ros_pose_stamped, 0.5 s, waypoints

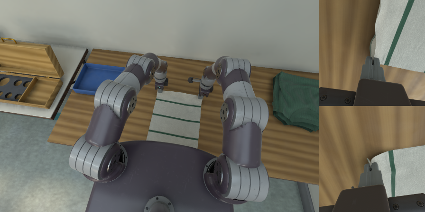R 544 -174 51, 0 0 -100, -100 1 0, 3. L 555 80 50, 1 -1 -100, -100 1 -1, 3. Base. Head 8 62. Camera 8 9 880, 46 7 -88, 14 -99 0
right_pose: {position: {x: 0.5439, y: -0.1738, z: 0.0508}, orientation: {x: -0.702, y: 0.712, z: -0.001, w: 0.002}}
right_gripper: {position: 0.0026}
left_pose: {position: {x: 0.5547, y: 0.0804, z: 0.0505}, orientation: {x: -0.702, y: 0.712, z: -0.005, w: 0.000}}
left_gripper: {position: 0.0027}
base: {forward: 0.0000, left: 0.0000, turn_left: 0.000}
head: {pan: 0.141, tilt: 1.082}

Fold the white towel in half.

right_pose: {position: {x: 0.5414, y: -0.1740, z: 0.0562}, orientation: {x: -0.702, y: 0.712, z: 0.000, w: 0.000}}
right_gripper: {position: 0.0005}
left_pose: {position: {x: 0.5529, y: 0.0806, z: 0.0563}, orientation: {x: -0.702, y: 0.712, z: -0.004, w: -0.001}}
left_gripper: {position: 0.0000}
base: {forward: 0.0000, left: 0.0002, turn_left: 0.000}
